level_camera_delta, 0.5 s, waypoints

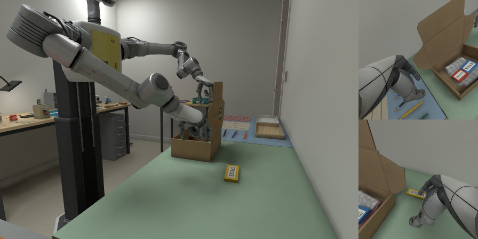R 60 203 726, 13 88 45, 95 1 -30, 46, tips 12 8 134, 16 94 135, 7 47 80, -11 43 71. L 145 121 1187, -7 99 -12, -86 0 51, 16, tips 15 -28 134, 16 -74 135, 7 -47 80, -11 -43 71. Base. Camera 344, 0 19 98, 100 0 0

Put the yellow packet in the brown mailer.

R601564462505500498501t500500500i500501500m500500499r500500499 L500500500500500500501t500500500i499500500m500500500r500500500 B500500500
